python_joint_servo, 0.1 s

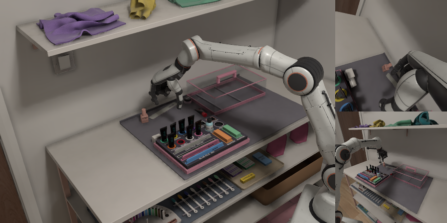R joints 7 24 71 -12 58 -30, 775 -67 128, -3 -9 -100, 100 7 -3, 55, tips 21 14 176, 21 119 178, 9 62 105, -14 57 94, -31 56 85. Torso joints 297. Base. Camera 47 1097 931, 45 -72 -52, -86 -51 -5
arm.servo_j([0.125, 0.425, 1.235, -0.216, 1.008, -0.520])
arm.gripper.move(0.055)
arm.move_thumb(0.021, 0.014, 0.176)
arm.move_index(0.021, 0.119, 0.178)
arm.move_middle(0.009, 0.062, 0.105)
arm.move_ring(-0.014, 0.057, 0.094)
arm.move_little(-0.031, 0.056, 0.085)
torso.move(0.297)
base.move(0.000, 0.000, 0.000)

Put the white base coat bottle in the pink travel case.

arm.servo_j([0.145, 0.425, 1.255, -0.021, 1.016, -0.805])
arm.move_index(0.022, 0.119, 0.178)
arm.move_ring(-0.014, 0.058, 0.093)
arm.move_little(-0.030, 0.056, 0.084)
